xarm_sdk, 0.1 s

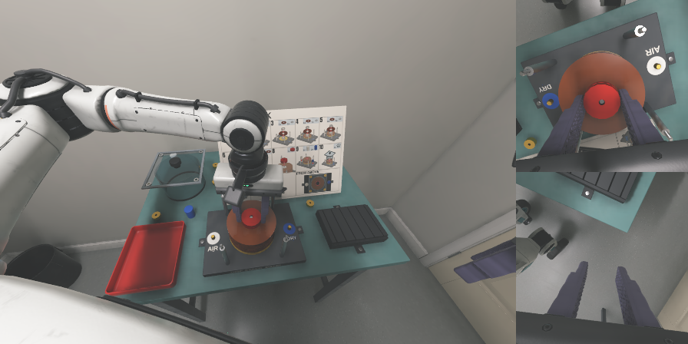R 340 -328 1032, 0 0 -100, 60 -80 0, 42. L 370 96 972, 1 0 -100, -20 98 0, 51. Base. Head 15 45. Camera 149 21 1365, 69 18 -71, 25 -97 0
right.set_servo_cartesian([339.6, -328.3, 1031.7, 180.0, -0.2, 37.1])
right.set_gripper_position(279)
left.set_servo_cartesian([369.5, 95.8, 971.8, 180.0, 0.4, -168.6])
left.set_gripper_position(336)
base.move(0.0, 0.0, 0.0)
head.move(14.6, 44.9)

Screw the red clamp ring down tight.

right.set_servo_cartesian([339.5, -328.6, 1031.9, 180.0, -0.2, 37.1])
left.set_servo_cartesian([367.6, 95.3, 971.8, 180.1, -0.1, -198.1])
left.set_gripper_position(255)
